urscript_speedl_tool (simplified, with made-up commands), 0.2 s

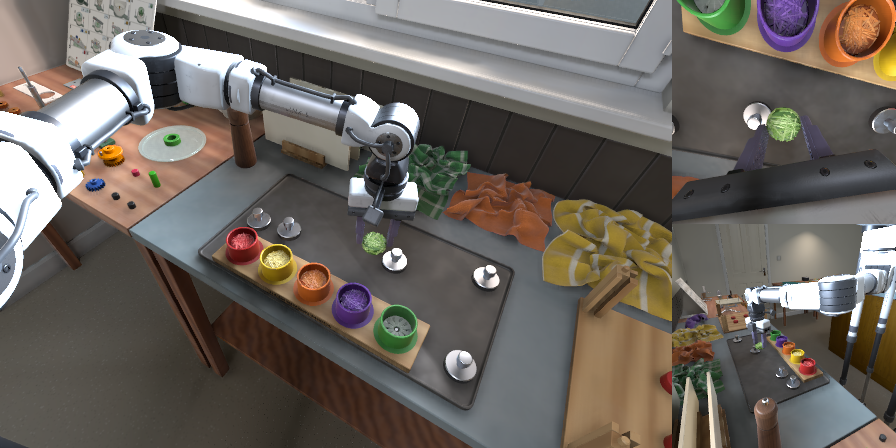R 91 495 450, 0 100 0, -100 0 7, 46. Base. Camera 568, 3 72 70, 100 -4 0

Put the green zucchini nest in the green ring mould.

speedl(in_tool([0.210, -0.052, -0.052, 0.00, 0.00, 0.00]), a=5)
rq_move(152)
set_base([0.000, 0.000, 0.00])
